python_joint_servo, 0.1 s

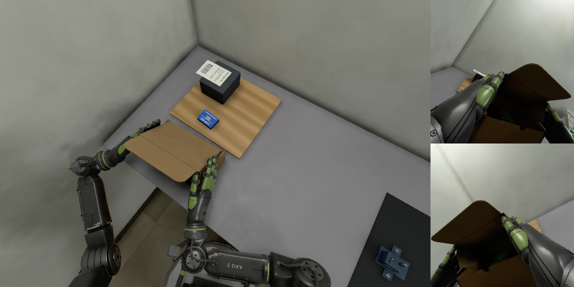R joints 44 8 -92 103 -51 -81 157, 451 141 94, 66 74 -14, 73 -58 36, 34, tips 55 102 78, 26 146 94, 4 155 100, -18 144 98, -40 124 84. L joints 22 17 26 76 100 -88 -9, 500 259 97, -7 -99 -15, -93 12 -35, 32, tips 59 -101 76, 27 -143 97, 4 -154 102, -17 -145 98, -40 -123 85. Torso joints 366. Base. Camera 336 -18 710, 36 13 -92, 23 -97 -5
right.servo_j([0.777, 0.133, -1.614, 1.790, -0.896, -1.417, 2.743])
right.gripper.move(0.034)
right.move_thumb(0.055, 0.102, 0.078)
right.move_index(0.026, 0.146, 0.094)
right.move_middle(0.004, 0.155, 0.100)
right.move_ring(-0.018, 0.144, 0.098)
right.move_little(-0.040, 0.124, 0.084)
left.servo_j([0.382, 0.297, 0.451, 1.321, 1.740, -1.531, -0.162])
left.gripper.move(0.032)
left.move_thumb(0.059, -0.101, 0.076)
left.move_index(0.027, -0.143, 0.097)
left.move_middle(0.004, -0.154, 0.102)
left.move_ring(-0.017, -0.145, 0.098)
left.move_little(-0.040, -0.123, 0.085)
torso.move(0.366)
base.move(0.000, 0.000, 0.000)

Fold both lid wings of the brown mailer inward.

right.servo_j([0.787, 0.177, -1.672, 1.766, -0.965, -1.359, 2.743])
right.gripper.move(0.018)
right.move_thumb(0.054, 0.104, 0.075)
right.move_index(0.025, 0.140, 0.100)
right.move_middle(0.004, 0.152, 0.103)
right.move_ring(-0.018, 0.143, 0.099)
left.servo_j([0.432, 0.312, 0.444, 1.164, 1.775, -1.614, -0.382])
left.move_thumb(0.054, -0.102, 0.079)
left.move_index(0.027, -0.144, 0.096)
left.move_ring(-0.017, -0.144, 0.098)
left.move_little(-0.039, -0.122, 0.085)
